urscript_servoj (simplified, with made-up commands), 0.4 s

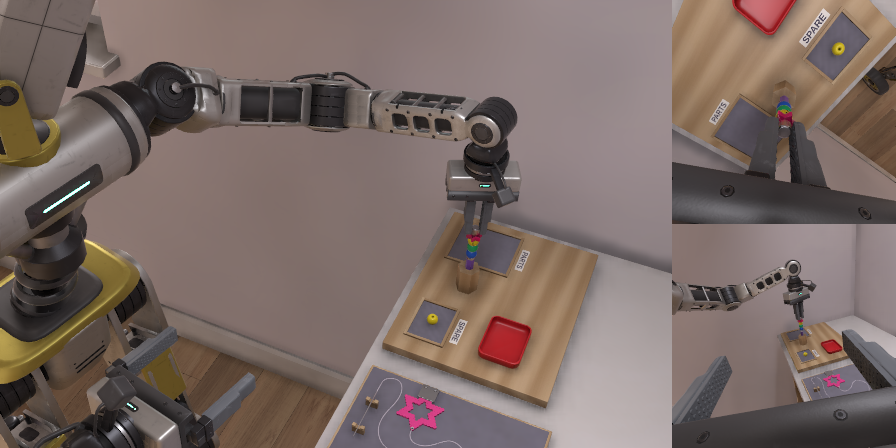R joints 28 26 -10 114 -72 75 -45, 398 -57 358, 0 100 -8, 100 1 5, 110. L joints 41 61 -22 74 62 -105 122, 444 513 171, 0 0 -100, -81 -58 0, 13. Torso joints 464. Base. Camera 872 -443 1118, -44 59 -68, 80 60 0
right: servoj([0.4942, 0.4507, -0.1730, 1.9841, -1.2634, 1.3086, -0.7937])
right: rq_move(0)
left: servoj([0.7213, 1.0563, -0.3783, 1.2969, 1.0787, -1.8300, 2.1278])
left: rq_move(225)
set_torso([0.464])
set_base([0.000, 0.000, 0.0000])

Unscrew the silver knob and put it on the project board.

left: servoj([0.6818, 1.0119, -0.2783, 1.3051, 1.0066, -1.8732, 2.7935])
left: rq_move(234)
set_base([0.000, 0.000, 0.0001])
